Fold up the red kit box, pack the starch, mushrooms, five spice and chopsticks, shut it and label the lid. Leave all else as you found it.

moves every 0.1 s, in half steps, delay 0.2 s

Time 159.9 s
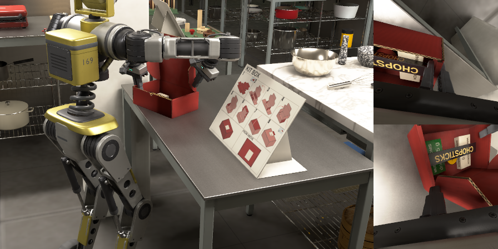C524 R505668741467585540437448558000e532603650 L446686771516597516427500569009e372635793

R475504526513514476500e499480529
R483504533510512475500
R490504537502510473500
R497502538493508471500
R505500538490506467500
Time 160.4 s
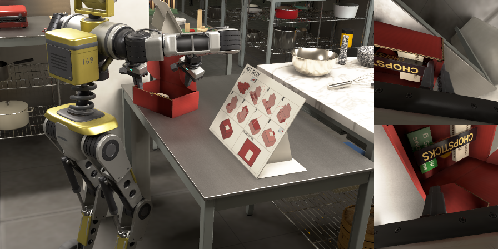C524 R499669748492585553434456561000e532599659 L446686771515597517427500568009e372634793

R509498539490504467500
R515498544491504469500
R515498548492504473500
R512498532
R504500509499500496500
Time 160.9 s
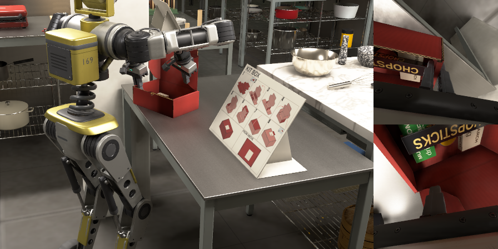C524 R500669758518587545429480567000e526595679 L446686771515597517426500567009e372635793

R500502482504498509500
R491504461507498521500
R492504457509498529500
R493504463510496533500e522512421
R498504466510494533500e516512422
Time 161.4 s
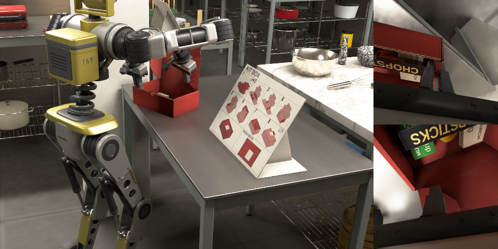C524 R499669754510587548430472566000e529597670 L446686771515597517426500567009e372635793

R502502467507494531500e512512427
R509500467499490529500e507504441
R514500466489488523500e502494458
R525502457481492507500e500488473
R529504450477496489500e498484484
